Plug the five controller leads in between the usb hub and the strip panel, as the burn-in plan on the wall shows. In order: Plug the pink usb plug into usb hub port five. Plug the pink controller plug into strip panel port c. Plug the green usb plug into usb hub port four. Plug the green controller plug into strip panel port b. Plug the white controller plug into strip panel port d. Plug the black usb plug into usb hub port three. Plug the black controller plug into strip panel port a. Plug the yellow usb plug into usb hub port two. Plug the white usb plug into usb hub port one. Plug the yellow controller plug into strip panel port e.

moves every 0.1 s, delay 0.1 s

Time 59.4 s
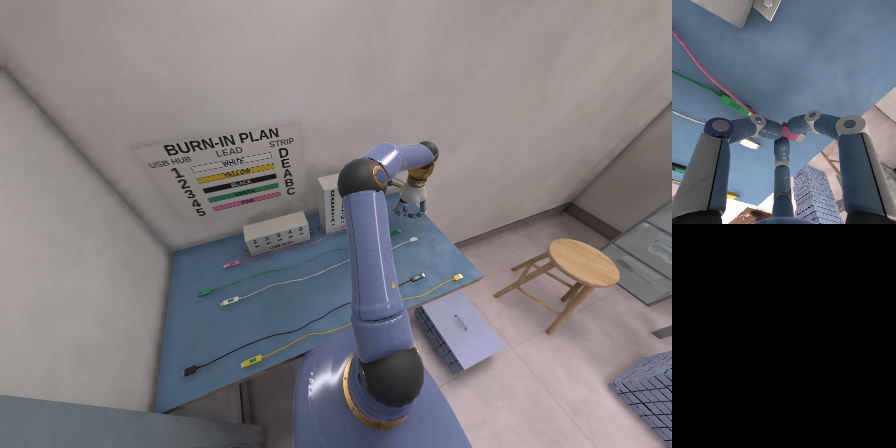C547 R568645399503600504589496546011t500490631i514505633m486505633e514566340

R484486465501482499500
R471490471501481498500
R463495478501481498500
R459498483501482499500
R458500486502482499500
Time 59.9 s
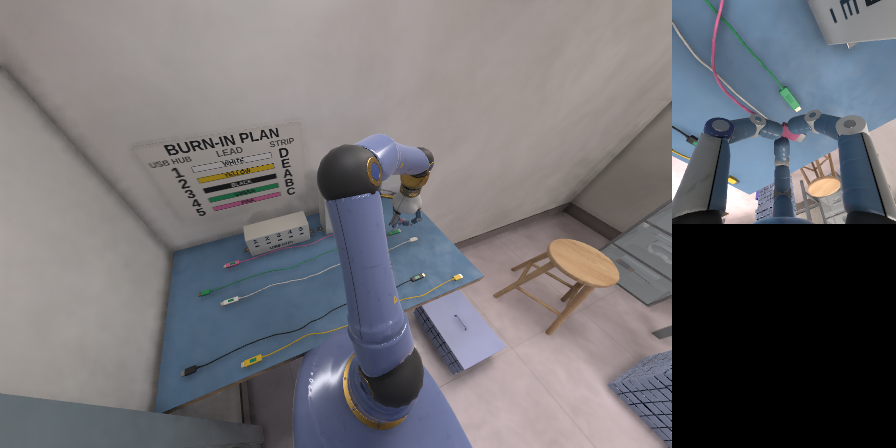C547 R555639384503600509568491572011t500490631i514505633m486505633e506549321

R458499486502481499500e490484469
R457499486502481499500
R457500486501482499500
R458500486502482500500
R458499486502482500500
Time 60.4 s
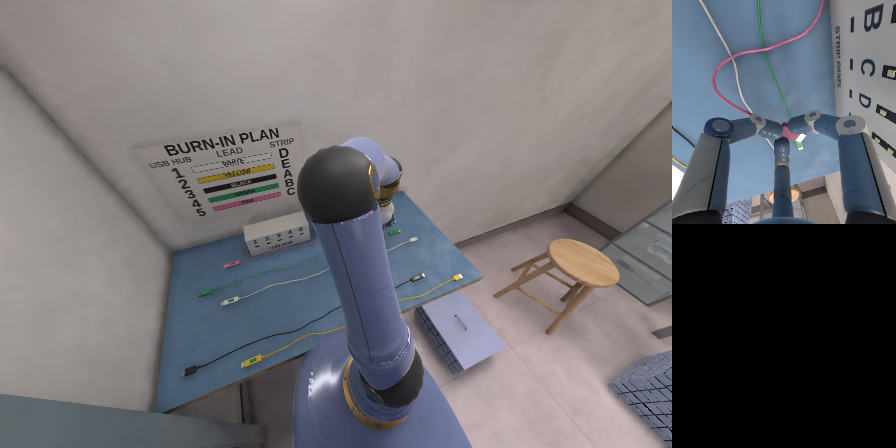C547 R532640377502599514540486591011t500490631i514505633m486505633e502540304

R458499486502482499500
R458499486502482499500
R459500486502482499500e505494480
R459500486502482500500e505495482
R458500486502482500500
